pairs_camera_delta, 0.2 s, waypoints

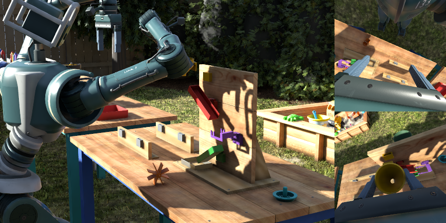R 62 -182 1821, 59 63 51, 45 27 -85, 71. L -213 -231 1815, 0 98 20, -61 -15 78, 110. Base. Camera 594, -1 -98 -19

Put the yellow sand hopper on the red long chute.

R: position x=+0 y=-3 z=+2 rotation rx=+0.4 ry=-0.1 rz=+0.0 grip=-10 | L: position x=+0 y=+0 z=+0 | base forward=+0 left=+0 turn_left=+0.0
